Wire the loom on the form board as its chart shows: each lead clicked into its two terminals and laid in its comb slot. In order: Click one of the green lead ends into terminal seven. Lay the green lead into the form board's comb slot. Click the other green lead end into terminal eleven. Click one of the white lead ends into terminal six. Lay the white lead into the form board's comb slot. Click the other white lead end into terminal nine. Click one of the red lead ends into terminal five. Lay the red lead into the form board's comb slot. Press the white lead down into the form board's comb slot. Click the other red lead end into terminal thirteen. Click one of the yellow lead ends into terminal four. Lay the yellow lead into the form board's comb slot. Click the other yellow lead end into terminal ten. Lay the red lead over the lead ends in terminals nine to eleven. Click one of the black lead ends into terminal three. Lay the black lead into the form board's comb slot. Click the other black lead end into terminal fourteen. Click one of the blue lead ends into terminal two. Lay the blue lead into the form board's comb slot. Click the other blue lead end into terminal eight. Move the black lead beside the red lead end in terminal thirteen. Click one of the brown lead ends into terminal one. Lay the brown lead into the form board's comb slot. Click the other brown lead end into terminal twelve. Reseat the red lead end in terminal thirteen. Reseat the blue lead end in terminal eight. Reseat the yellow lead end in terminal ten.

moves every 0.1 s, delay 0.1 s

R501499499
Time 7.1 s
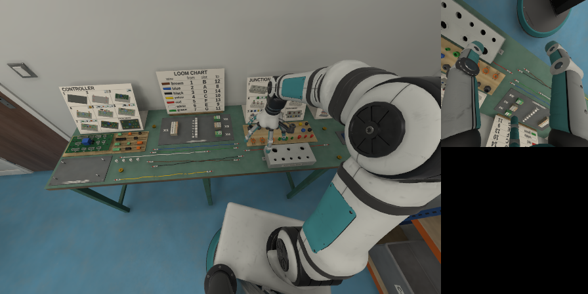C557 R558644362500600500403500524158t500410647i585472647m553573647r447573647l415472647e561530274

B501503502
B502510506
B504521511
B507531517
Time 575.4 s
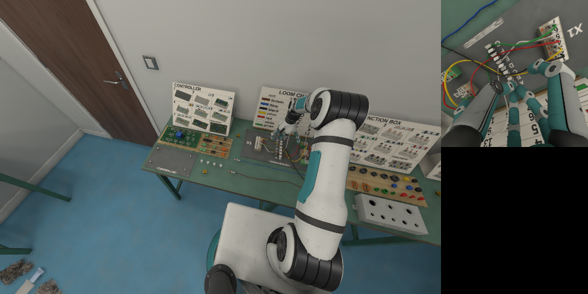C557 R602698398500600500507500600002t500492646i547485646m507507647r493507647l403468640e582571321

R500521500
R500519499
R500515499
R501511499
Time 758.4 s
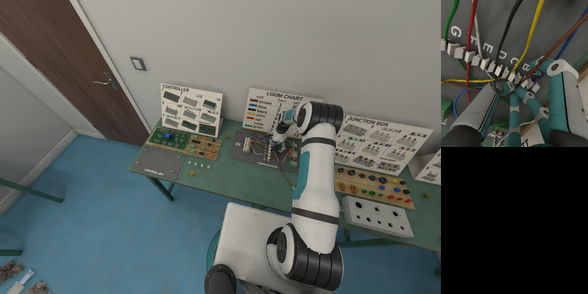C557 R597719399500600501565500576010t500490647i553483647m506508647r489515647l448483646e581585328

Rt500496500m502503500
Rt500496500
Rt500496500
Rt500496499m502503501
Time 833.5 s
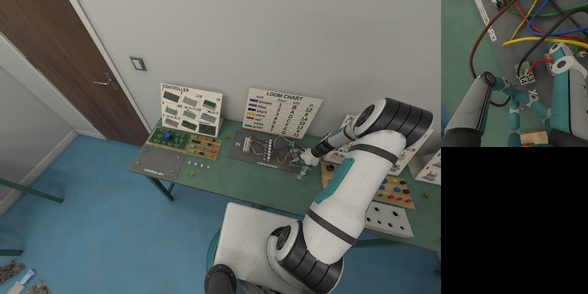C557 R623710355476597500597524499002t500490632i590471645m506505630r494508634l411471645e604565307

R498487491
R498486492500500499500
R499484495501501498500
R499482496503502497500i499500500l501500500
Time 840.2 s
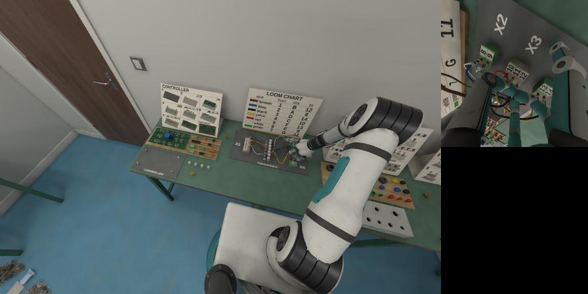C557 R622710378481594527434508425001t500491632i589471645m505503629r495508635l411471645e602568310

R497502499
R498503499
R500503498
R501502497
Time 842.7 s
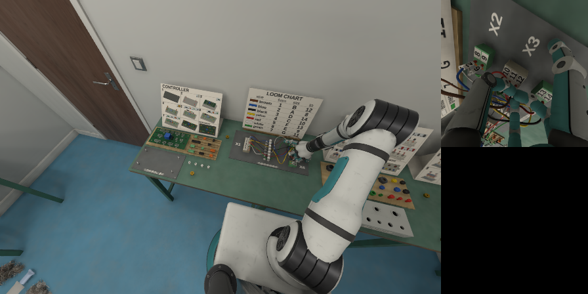C557 R623713377481594527434508425000t500491632i589471645m505503629r495508635l411471645e604570312

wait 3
R500504498
R500503499
R500501498
R500499498
R501497498
R501496498
hold
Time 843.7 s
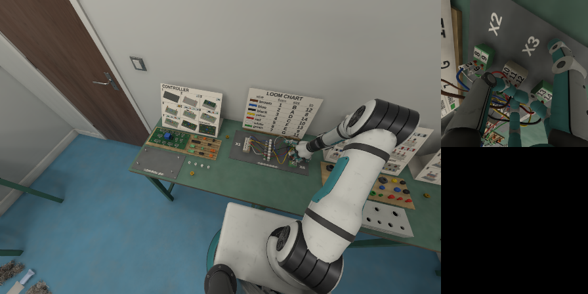C557 R622713377480594527434507425000t500491632i589471645m505503629r495508635l411471645e603570311

Rt500514488r511484486
R500497499
hold
Rt500509491i506498497m495498496r507489489l494498497
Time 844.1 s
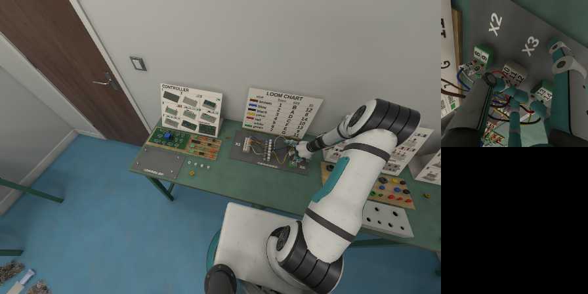C557 R622713377481594527434508425000t500492633i589471645m505503629r495508636l411471645e603569311

Rt500499496i516495491m501506501r500498494l484495490
Rt500492499i518494489m504511503r495505497l483495489
Rt500491500i515495489r494506497l487496491
Rt500493502i509497492m503507503r496505499l489496491
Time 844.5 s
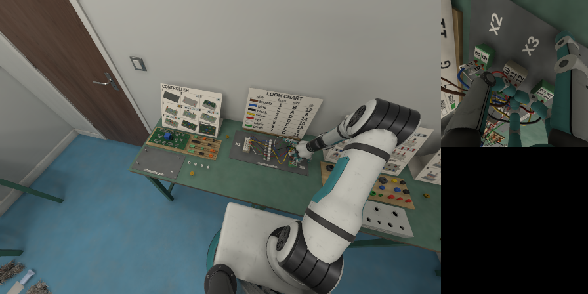C557 R623712377481594527434508425012t500485632i607465634m508511631r492511632l394466635e603569311

Rt500498501i506498495m502503501
hold
R500499499
R500495499
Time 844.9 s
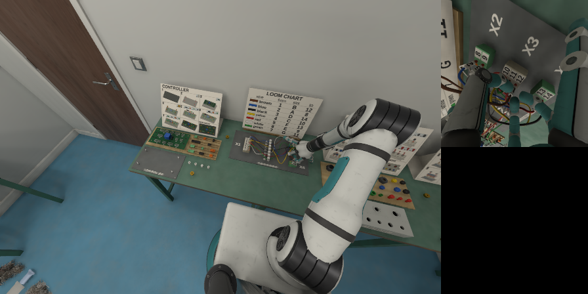C557 R622712377481594527434508425018t500483633i613463629m510514632r490514632l387463629e603569311

R500490499
R499485499
R499483499
R500488499
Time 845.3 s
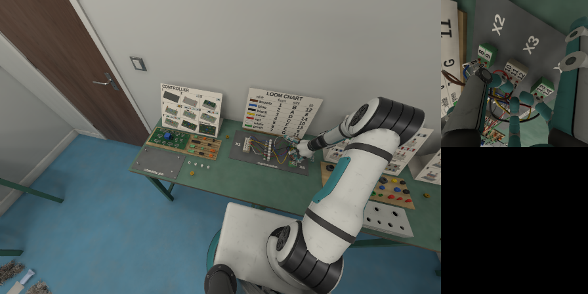C557 R622708377481594527434508425018t500483633i613463629m510514632r490514632l387463629e602566309

hold
hold
hold
hold
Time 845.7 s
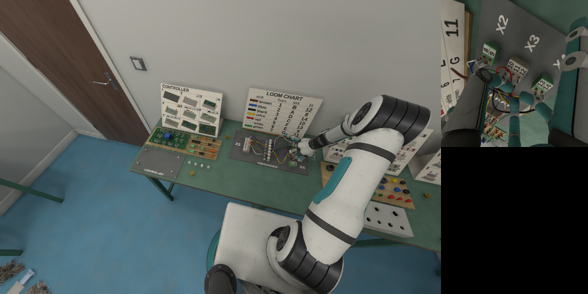C557 R622706377481594527434508425018t500483633i613463629m510514632r490514632l387463629e602565309

hold
hold
R501494498
R503489496
R504486495
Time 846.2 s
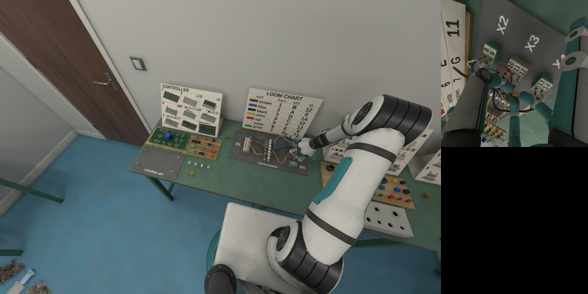C557 R623704376481594527434508425018t500483633i613463629m510514632r490514632l387463629e602563307

R504485495500499500500
R505481496499494499500
R505477495498489498500
R505473495498487497500r500499500
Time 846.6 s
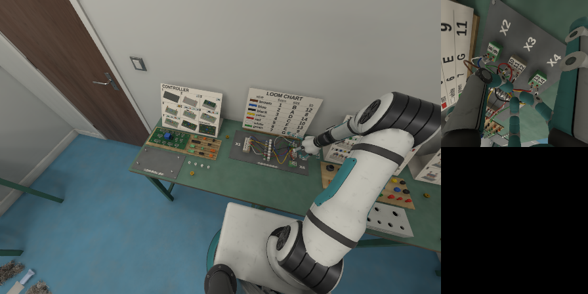C557 R625696374480595524440508420018t500483633i613463629m510514632r490514632l387463629e601559304

R505473495498487498500
R504482496499492499500
hold
hold
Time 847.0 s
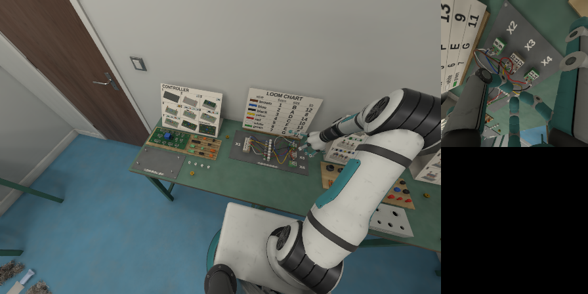C557 R627689373480596520451508413018t500483633i613463629m510514632r490513632l387463629e599556302

hold
R497499498498488497500
R495498496496476494500
R495497495495471492500
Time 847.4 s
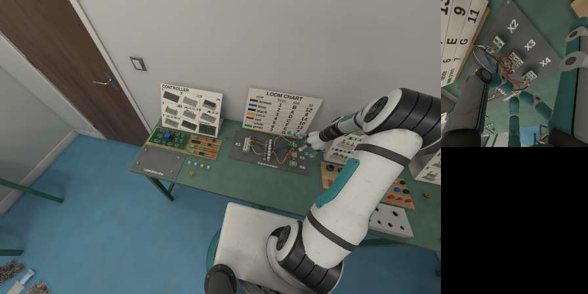C557 R626689372481597514467507406018t500483633i613463629m510514632r490513632l387463629e598556303

R495498494496470492500
R495498494497470491500
R495498494499470491500
R495498494500470492500
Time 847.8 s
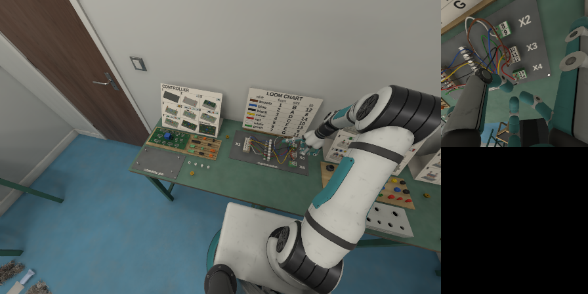C557 R624689370490599503512504401018t500483633i613463629m510514632r490513632l387463629e594555304

R495499495501470493500
R496499496502469494500
R496500496502469495500
R497500495503469496500
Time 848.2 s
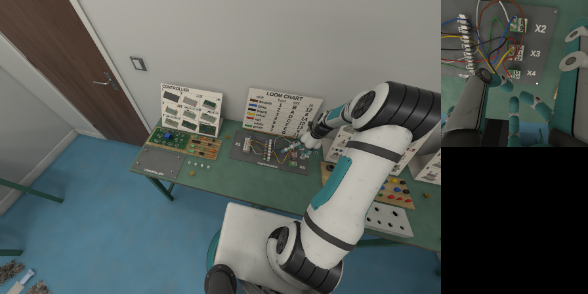C557 R623689368498600503555504417018t500483633i613463629m510514632r490513632l387463629e591553303

R497500495504469497500
R497500496504469497500
R497501496505469497500
R497501496505469498500
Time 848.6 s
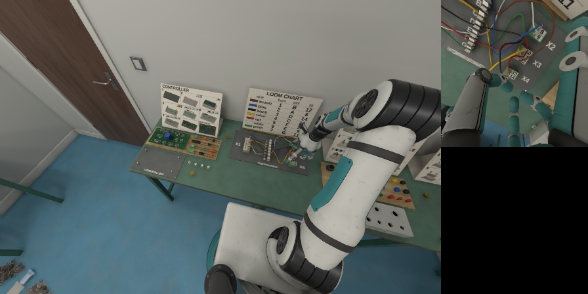C557 R621689367500600510590504456018t500483633i613463629m510514632r490513632l387463629e590550301

R498503496505469499500
R498510497504469500500
R498518498504470501500
R498520499503478502500
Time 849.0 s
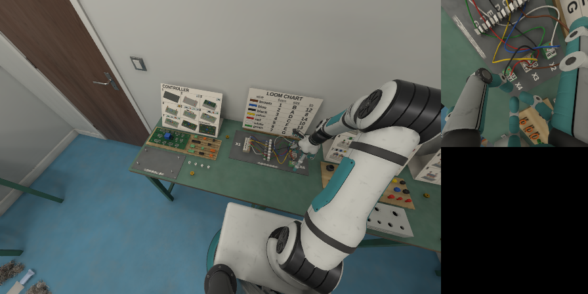C557 R620694366495599514600506495018t500483633i613463629m510514632r490513632l387463629e592552302

R499520499502487501500
R500519499501494500500
R500517499
R500510499
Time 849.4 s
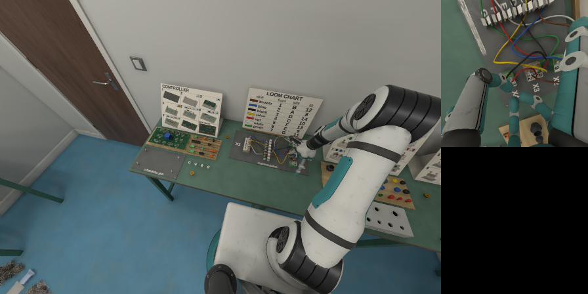C557 R620702366492599515599507507018t500483633i613463629m510514632r490513632l387463629e595557306

hold
hold
hold
R501504498
R502509498
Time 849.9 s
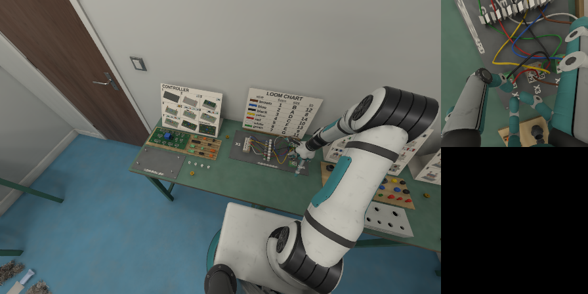C557 R620703366492599515600507507018t500483633i613463629m510514632r490513632l387463629e596558306

R501510498
R500508499
R499507499
R499506499
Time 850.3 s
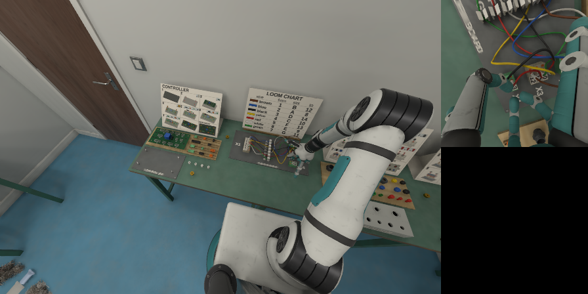C557 R620708366492599515600507507018t500483633i613463629m510514632r490513632l387463629e597561308

R498506499
R497506499
R497505499
R498505499
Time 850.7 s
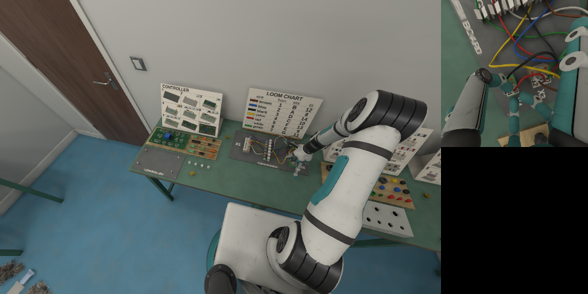C557 R619711366492599515600507507018t500483632i613463629m510514632r490513632l387463629e597562309

R499506499
R499506499
Rt500499501
hold
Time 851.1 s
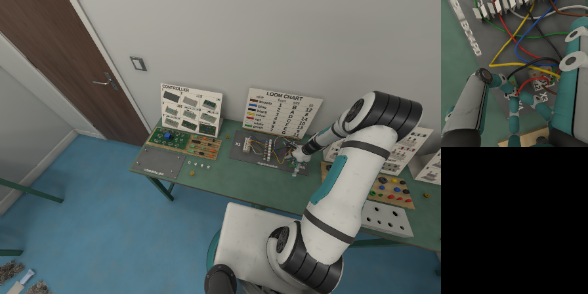C557 R618713366492599515600507507017t500484632i613463629m510514632r490513632l387463629e597564310

hold
Rt500502501m498497500r502498500
Rt500504501m497496500r503497500
Rr503496500
Rt500504501m497496500r503496500
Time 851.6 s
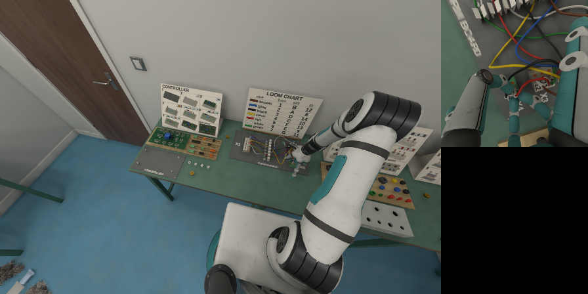C557 R618713366492599515600507507010t500488632i613463629m508511633r492511633l387463629e597564310

Rt500504501m497496500r503496500
Rt500504501m497496500r503496500
Rt500500501m500500499r502498500
Rt500506495i498501502m496494495r504495495l502501502
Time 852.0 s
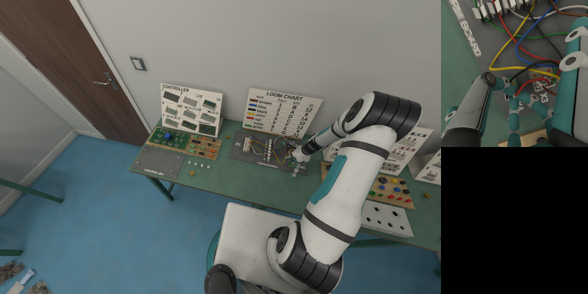C557 R618712366492599515600507507004t500491633i613463629m507509634r493508634l387463629e597564310

Rt500512490i495501504m492490490r508491490l505502505
Rt500516486i494502505m490486487r510487487l506502505
Rt500512490i494502505m492490491r508490490l506502505
Rt500511491i494502505m493491492r507491491l506502505
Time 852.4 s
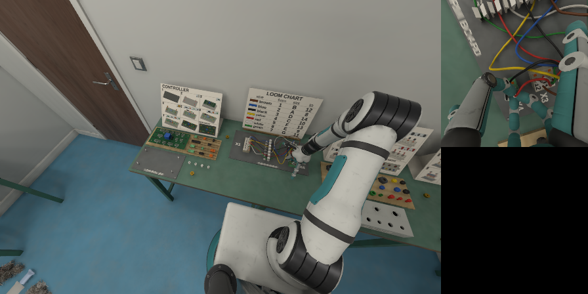C557 R618713366493599515600506507002t500492632i607465634m506507632r494508633l393465635e597564310

Ri494502505l506502505
Ri494502504l506502505
Ri494502504
Ri494502504
